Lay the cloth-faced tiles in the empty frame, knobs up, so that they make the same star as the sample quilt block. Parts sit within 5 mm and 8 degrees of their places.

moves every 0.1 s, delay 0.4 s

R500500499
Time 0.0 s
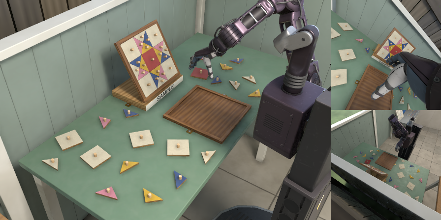C539 R534673521500600500428500570080t513490603i518589604m503590605r489590602l476588586e606612542

hold
Ri501500500r500491501l500498501
Rm501500500r500464495l502480506
Ri502500500m502500500r502446473l505455497
Rr502456456l506448473
Rl504467460
Rl502489468
Rl500500488
Rt500501500i500499500m500499500r500501495l500501496
R497501499500499500500t500512501i500485501m500488500r500501496
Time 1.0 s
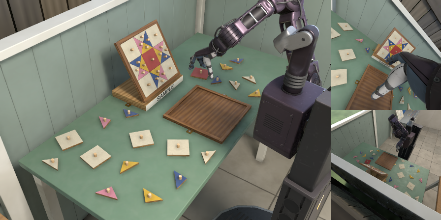C539 R534673521500600500428500570080t513490603i520589604m505590605r491534569l482535574e606612542

R494503498500497500500
R487508497500494500500t500514501i500487500m500488500
R480513496500491500500t500512500i500489500m500488500
R473520495501489500500t500513500i500488500m500488500
R468526494500489500500t500513500i500488500m500488500
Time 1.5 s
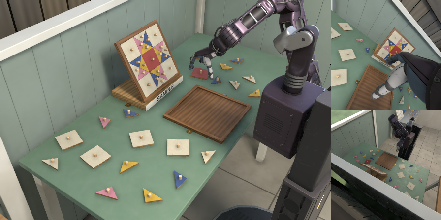C539 R534673521500600500428500569073t513496604i520580606m505583605r491534556l482533551e605612542

R466531493500489500500t500511500i500495500m500488500
R465534494500489500500t500503500i500495500m500495500e467520499
R465536494500489501500t500503500m500495500
R465538493500489501500t500503499m500498499e465532504
R465540493500490501500t501516496i499492498m500491497r500500498l500500498e464545512
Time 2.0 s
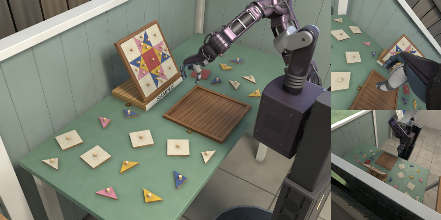C539 R521683519500600500417500556036t513515605i520562605m505565605r491534556l482533550e592619544

R464542493500489501500t500507499i500496499m500496499r500500499l500500499e464556516
R465543494500489501500t501514496i499492498m500493498r500500498l500500498e467562514
R465544494500489501500t499493502i501504501m500504502r500500501l501500501e471566510
R465546493500490501500e475568503
R465547493500490501500e478567495
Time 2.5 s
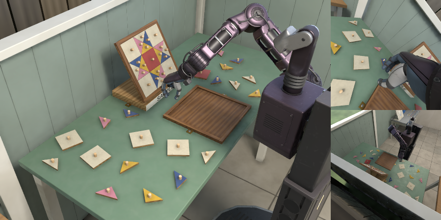C539 R503702516501600500408501539016t513526603i519555605m505555604r491534555l482533549e574639547

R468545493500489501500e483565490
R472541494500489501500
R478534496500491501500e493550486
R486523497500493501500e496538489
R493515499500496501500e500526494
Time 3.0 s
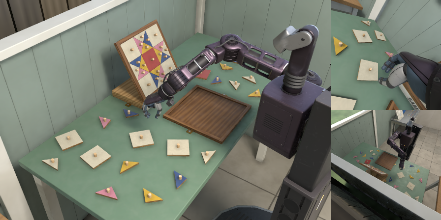C539 R485725512501600500402501520023t512522604i520557605m505558605r491534555l482533550e561672547

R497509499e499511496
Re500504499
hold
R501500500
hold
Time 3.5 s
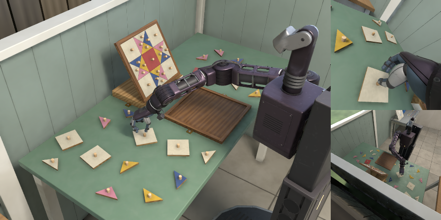C539 R476739511501600500400501508024t512521604i520558605m505558605r491534555l482533550e559689541

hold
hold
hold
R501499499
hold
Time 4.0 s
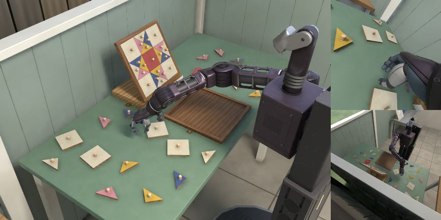C539 R476740511500600500400500508024t512521604i520558605m505558605r491534555l482533550e559689541

hold
R501498500500499500500
R504494503500497500500
R509491507500495500500
R517491515500492500500
R524494521500489500500
R528500525500488500500
R528505525500488500500
R521509519500490499500
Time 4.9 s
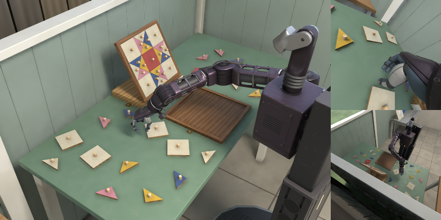C539 R479737513500600500400500503024t512521604i520558605m505558605r491534555l482533550e562688548

R514511512500493499500
R506510505
R503507501500499500500
R501503499
hold
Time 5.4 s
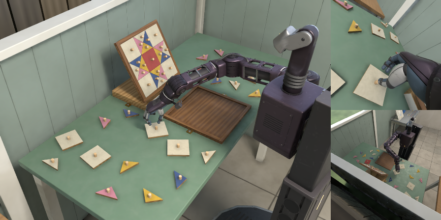C539 R491739525500600500401500483024t512521604i520558605m505558605r491534555l482533550e573690561

hold
R500505499t500506500i500495500m500495500e499500499
R499510500e498501498
R499511500i500495500m500494500e499504498
R500509499t500505500i500495500m500494500
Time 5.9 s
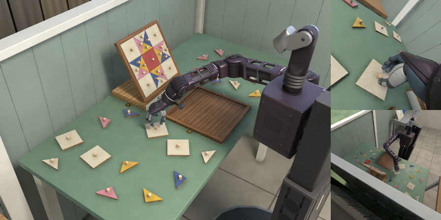C539 R492742526500600500402500482024t512521604i520558605m505558605r491534555l482533550e574691562

R501505499t500504500i500495500m500494500
R501503499t500504500i500495500m500494500
Rt500505500i500495500m500499500
Rt501500500i500495500m500500499
R500496499t500502500i499498500m500497499
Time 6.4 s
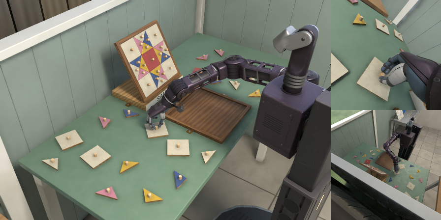C539 R492746526500600500402500482010t512528605i520551605m505550606r491534555l482533550e574693561

R501490499500499500500t501506498i499498499m500494498r500500499l500500499
R505481499500498500500i499499499m500495499r500500498l500500498
R512474499500496500500m500497499
R525474500500491500500t500506498r500500498l500500498
R537479500500487500500i499498499m500496498r500500498l500500498
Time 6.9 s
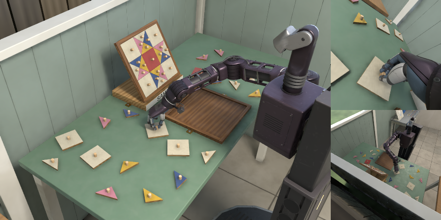C539 R492746526500600500402500481006t512529605i520546606m505548606r491534555l482533550e574692562

R546488500500485499500i499497499
R551495500500484499500t500507498r500501498l500500498
R553499500500484499500e538497523
R553500500500484499500r500501498l500501499e538496520
R553500500500484499500t499507498e540497518
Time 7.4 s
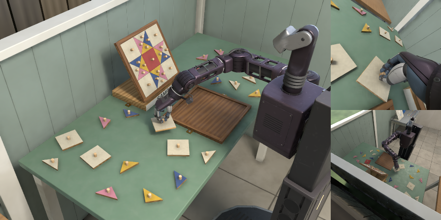C539 R503735526499600500405499468005t513530605i520547605m506548606r492534552l482533547e584686571

R554500500499484499500e542497516
R554500500499484499500
R552501499500484499500
R547503499500484499500
R539505499500485499500
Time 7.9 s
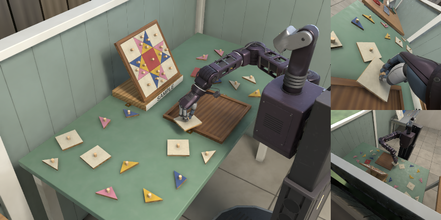C539 R530734527499600501418500443005t513530605i520547606m506548606r492535550l482534545e604685582

R527508499500487499500
R516511499500490499500
R507511499
R502508500
R500505499
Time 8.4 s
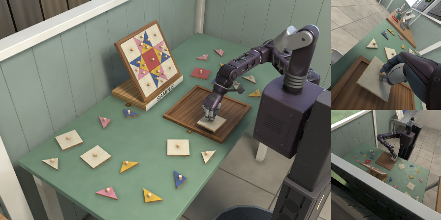C539 R554735528499600501436500423005t512530605i520547605m506548606r492535550l482534545e621686585

hold
hold
hold
hold
hold
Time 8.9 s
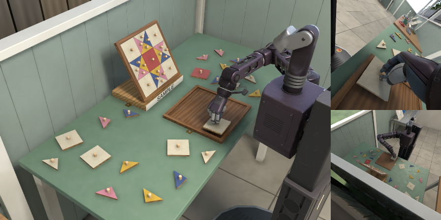C539 R557740528500600500442500419005t512530605i520547605m506548606r492535550l482534545e622688585

R499500499
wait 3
R499501499
R497503500
R498504500
R499504499
R500504499
R500505499
R500506499
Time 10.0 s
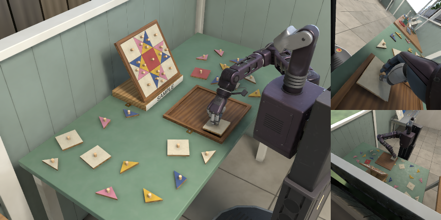C539 R556741528500600500442500419005t512530605i520547605m506548606r492535550l482534545e622688585

R500506499
R500505497
R501503496
R501502496
R500502498
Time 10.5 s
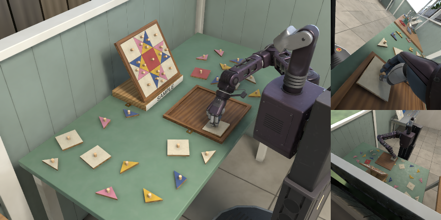C539 R556743528500600500442500419005t512530605i520547605m506548606r492535550l482534545e622690585

hold
hold
R500500498t500506498i500499499m500497499
Rt500502500i500499500m500499500
Rt500499500i500501500m500501500
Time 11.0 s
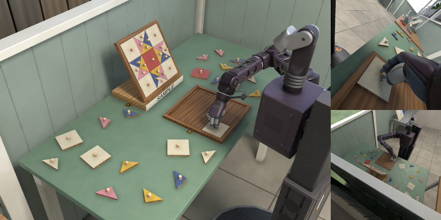C539 R556745527500600500441500419005t512529605i520546605m506547605r492535550l482534545e622691585

Rt500497500i500504500m500503500
R500499499t500495500i500506500m500505500
R500496499t501492499i500509500m500510499r500500502l500499502
R500490499t501495499i500507500m500507499r500499504
R498485499t500498500m500504500r500499504l501499503
R492482495l501499502
R483481488500501500500t500501500r500500502l501499502
R471488480e463492495
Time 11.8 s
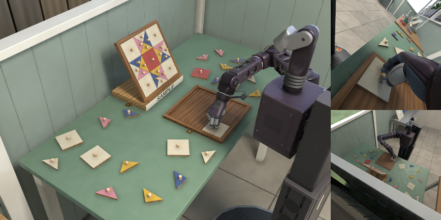C539 R557744527500600500442500419019t512522605i520553605m506555605r492535551l482534546e622690585

R460495473500502500500l500500501
R454500469
R453500468500502500500
R454500468500502501500
R456501469
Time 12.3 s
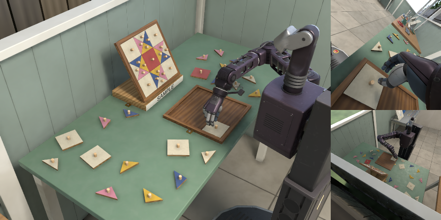C539 R548736522500600500441501419022t513522604i520556605m506557605r492534555l482532549e607686583

R460504472500502501500e461503474
R465507476e468503476
R475509483
R484511489500501501500
R493509495
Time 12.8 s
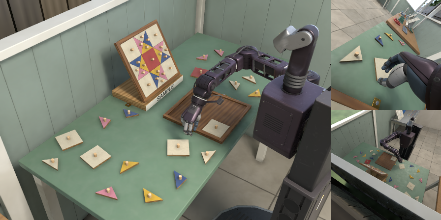C539 R524737505501600500438501421022t513522604i520556605m506557605r492534555l482532550e582688570

R498507497
hold
hold
hold
hold
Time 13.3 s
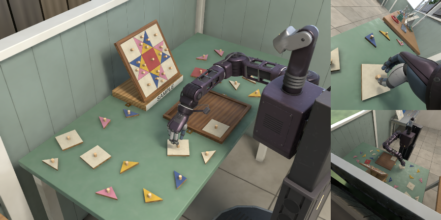C539 R515741499500600500437500422022t513522604i520556605m506557605r492534555l482532550e576690564

R501505500t500505500i500496500m500495500
R501510501
R500512501i500496500m500495500
R500510500t500504500i500496500m500494500
R500506499t500504500i500496500m500495500
R500503499t500504500i500495500m500494500
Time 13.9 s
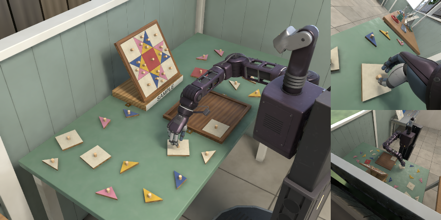C539 R515743499500600500437500422018t513524604i520555605m506555605r492534555l482532550e576692564

Rt500501500i500495500m500499500
Rt500499500i500495500
R500496499t500503499i500499500m499497499
R501490500t500507498i499499499m499495498r500500499l500501499
R504481503500501500500i499500499r500500498l500500498
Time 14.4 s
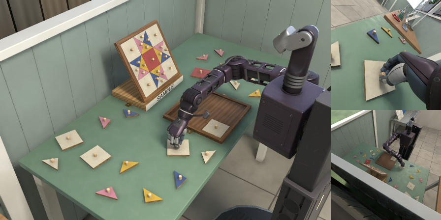C539 R515747499500600500437500422007t513529605i520548605m506548606r492534555l482532550e576694563

R510475508500503500500
R519475518500506500500i500498499m500497499r500500498l500500498
R528479526500508500500r500500498e530484525
R535487534500509499500e541488529
R539495537500509499500t500506498i499497499m500496498r500501498l501501499e548493528
